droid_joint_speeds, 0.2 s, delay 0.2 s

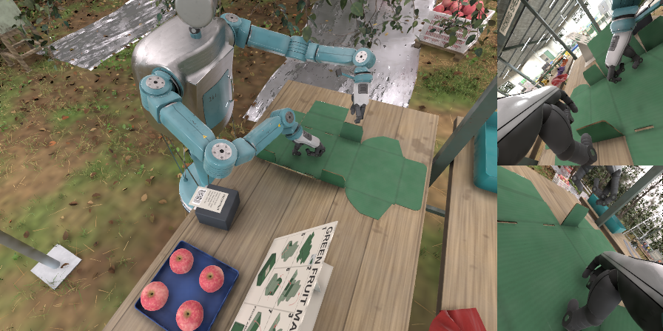R joints 84 23 -89 99 37 -71 65, 563 -33 12, 2 -5 -100, 95 31 1, 31, tips 17 15 107, 16 78 108, 6 44 74. L joints 82 20 -46 48 88 -73 -56, 684 143 104, 6 -16 -99, -35 92 -17, 30, tips 16 -16 107, 16 -78 108, 6 -44 74. Torso joints 209. Base. Camera 698 -720 810, -32 54 -78, 89 44 -6

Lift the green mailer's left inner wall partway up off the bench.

[-0.10, -0.04, -0.03, -0.14, -0.09, 0.11, -0.01, 0.68, 0.000, 0.000, 0.000, 0.000, 0.000, 0.000, 0.000, 0.000, 0.000, -0.32, 0.40, 0.19, 0.20, 0.21, -0.26, -0.44, 0.68, 0.000, 0.000, 0.000, 0.000, 0.000, 0.000, 0.000, 0.000, 0.000, -0.001, 0.000, 0.000, 0.00]
